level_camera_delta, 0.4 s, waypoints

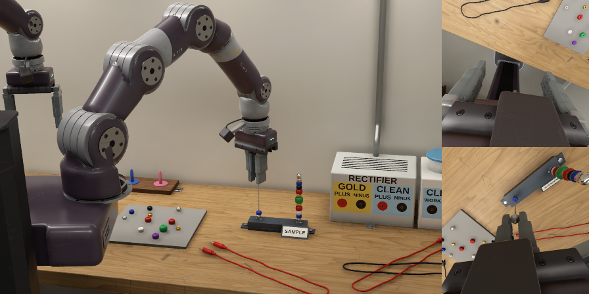R 66 683 1651, 2 100 2, 75 0 -66, 14. L -436 507 1586, 0 100 0, 100 0 -1, 94. Base. Camera 823, -1 34 94, 100 3 0

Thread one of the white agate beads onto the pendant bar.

R499537499521500481497 L500500500500500500500 B500500500
